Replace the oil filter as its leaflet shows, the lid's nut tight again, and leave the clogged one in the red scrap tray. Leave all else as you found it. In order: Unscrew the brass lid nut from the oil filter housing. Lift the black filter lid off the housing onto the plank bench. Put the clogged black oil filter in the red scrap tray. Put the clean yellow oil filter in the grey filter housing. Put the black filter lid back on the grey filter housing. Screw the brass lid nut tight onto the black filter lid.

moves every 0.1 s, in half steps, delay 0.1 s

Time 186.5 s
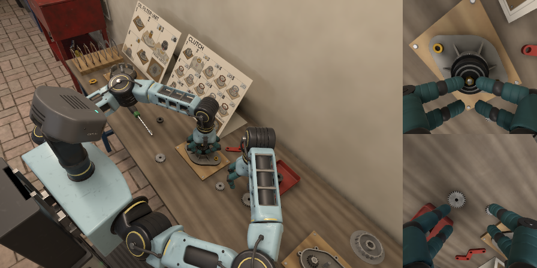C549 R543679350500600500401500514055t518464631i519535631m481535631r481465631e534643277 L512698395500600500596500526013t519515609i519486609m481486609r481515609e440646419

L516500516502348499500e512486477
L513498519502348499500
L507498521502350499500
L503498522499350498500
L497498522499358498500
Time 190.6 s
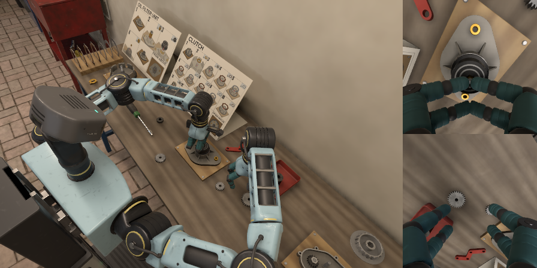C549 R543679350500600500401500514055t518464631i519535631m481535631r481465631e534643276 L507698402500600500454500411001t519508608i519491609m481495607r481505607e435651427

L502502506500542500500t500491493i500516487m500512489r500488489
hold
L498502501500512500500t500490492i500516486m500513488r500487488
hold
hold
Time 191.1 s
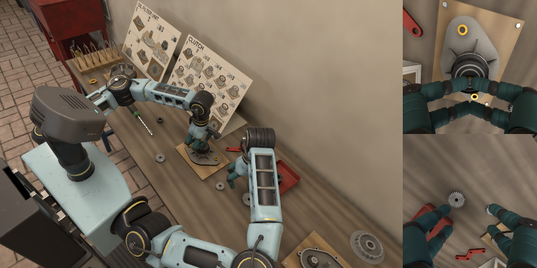C549 R543679350500600500401500514055t518464631i519535631m481535631r481465631e534643277 L507698403500600500436500423001t519509608i519491609m481495607r481505607e435652427

hold
L498498501500500500500
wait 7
L497500499t500492494i500512490m500510492r500490492
L496502499t500498499i500504498m500503498r500497498
Lt500501500i500499500m500499500r500501500
L496500499t500504500i500496500m500497500r500503500
L497486499t500506500i500494500m500494500r500506500
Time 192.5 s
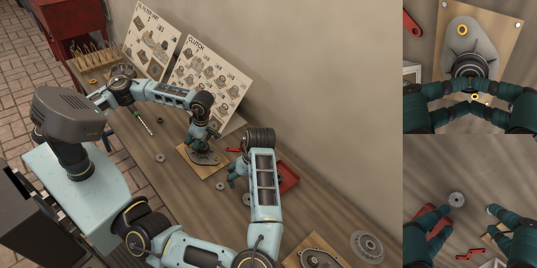C549 R543679350500600500401500514055t518464631i519535631m481535631r481465631e534643277 L507698403500600500436500423002t519510608i519491609m481493608r481507608e435652427

L496468499t500517501i500481501m500484501r500516501
L493438498t500515502i500483502m500482503r500518503
L486414496t500511502i500488502
L467400494i500495501
L444398489e465438507
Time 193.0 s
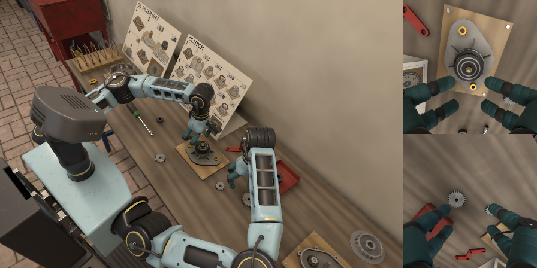C549 R543679350500600500401500514055t518464631i519535631m481535631r481465631e534643277 L506685402500600500435500424036t519526611i519474611m481476611r481525611e434646426

L424406487m500498500e449432517
L417418485e442432517
L429436488e451446512
L446456490
L468474493
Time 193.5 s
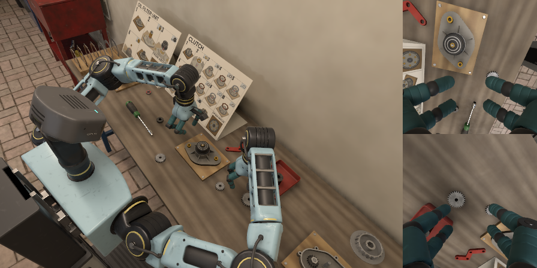C549 R543678350500600500401500514055t518464631i519535631m481535631r481465631e534643277 L492669400501600500435501424037t519526611i519473611m481474611r481526611e424634429

hold
hold
hold
hold
hold
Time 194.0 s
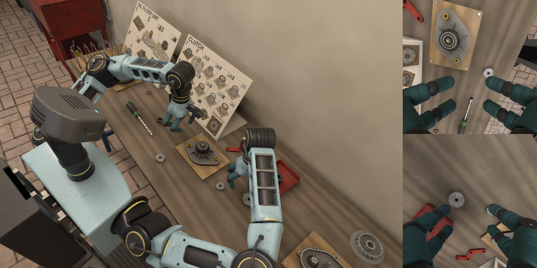C549 R543679350500600500401500514055t518464631i519535631m481535631r481465631e534643277 L490668400500600500435500424037t519526611i519473611m481474611r481526611e423633429

hold
hold
hold
hold
hold
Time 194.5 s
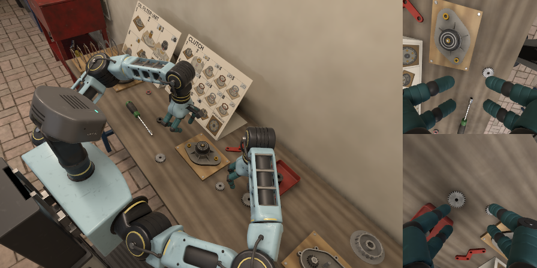C549 R543679350500600500401500514055t518464631i519535631m481535631r481465631e534643277 L490668400500600500435499424037t519526611i519473611m481474611r481526611e423633429

done
